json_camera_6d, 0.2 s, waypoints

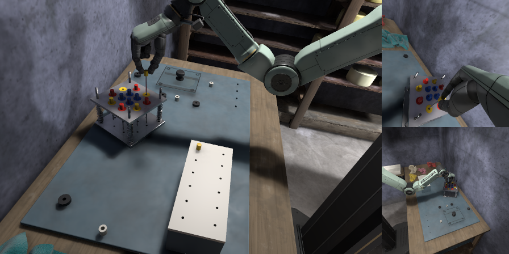R -139 -181 787, -18 76 62, -95 3 -32, 0, tips 21 43 149, 21 70 150, 8 53 80, -13 50 71. Base. Camera 1493, 12 -75 -66
{"arm": {"position": [-0.139, -0.181, 0.787], "rotation": [0.261, 0.647, -0.716, -0.948, 0.031, -0.317], "gripper": 0.000, "thumb": [0.021, 0.043, 0.149], "index": [0.021, 0.070, 0.150], "middle": [0.008, 0.053, 0.080], "ring": [-0.013, 0.050, 0.071]}, "base": [0.000, 0.000, 0.000]}

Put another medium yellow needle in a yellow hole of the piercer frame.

{"arm": {"position": [-0.139, -0.179, 0.789], "rotation": [0.261, 0.648, -0.716, -0.948, 0.031, -0.317], "gripper": 0.000, "thumb": [0.021, 0.048, 0.147], "index": [0.022, 0.065, 0.149], "middle": [0.008, 0.053, 0.081], "ring": [-0.013, 0.050, 0.071]}, "base": [0.000, 0.000, 0.000]}
